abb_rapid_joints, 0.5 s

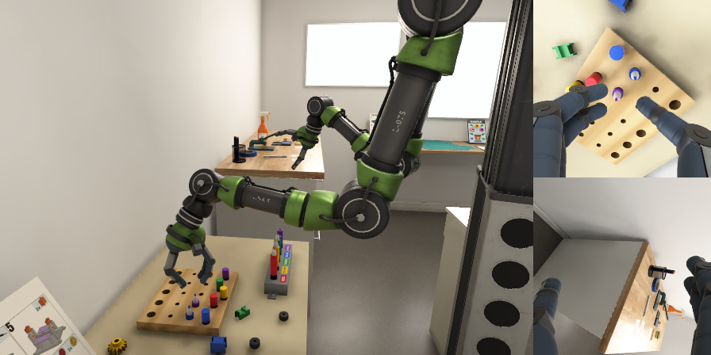R joints 18 3 121 0 -107 0, 569 -373 320, 80 -25 -54, 52 -16 84, 126, tips 0 -75 146, 12 74 147, -12 74 147. L joints 5 7 90 -26 -73 -131, 544 300 126, -5 -6 -100, 62 78 -8, 30, tips 0 24 146, 12 -23 146, -12 -23 146. Torso joints 755. Base. Camera 73 889 594, 40 -87 -28, -91 -42 0
T_ROB_R: MoveAbsJ [17.5,2.6,121.0,0.2,-106.5,-0.2], vmax, fine, tool0;
T_ROB_R: g_MoveTo 126.1;
T_ROB_R: Set_thumb [0.0,-74.9,145.6];
T_ROB_R: Set_index [11.5,73.7,146.7];
T_ROB_R: Set_middle [-11.5,73.7,146.7];
T_ROB_L: MoveAbsJ [5.2,7.4,89.8,-25.9,-72.5,-131.3], vmax, fine, tool0;
T_ROB_L: g_MoveTo 30.1;
T_ROB_L: Set_thumb [0.0,24.1,145.7];
T_ROB_L: Set_index [11.5,-23.0,146.4];
T_ROB_L: Set_middle [-11.5,-23.1,146.4];
Set_torso [754.8];
Set_base [0.0,0.0,0.0];

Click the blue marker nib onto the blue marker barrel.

T_ROB_R: MoveAbsJ [17.5,2.6,121.1,0.2,-106.5,-0.1], vmax, fine, tool0;
T_ROB_R: Set_index [11.5,73.6,146.8];
T_ROB_R: Set_middle [-11.5,73.6,146.8];
T_ROB_L: MoveAbsJ [6.9,8.7,81.1,-28.1,-65.9,-127.3], vmax, fine, tool0;
T_ROB_L: g_MoveTo 30.3;
T_ROB_L: Set_thumb [0.0,23.6,146.0];
T_ROB_L: Set_index [11.5,-23.1,146.2];
T_ROB_L: Set_middle [-11.5,-23.0,146.5];
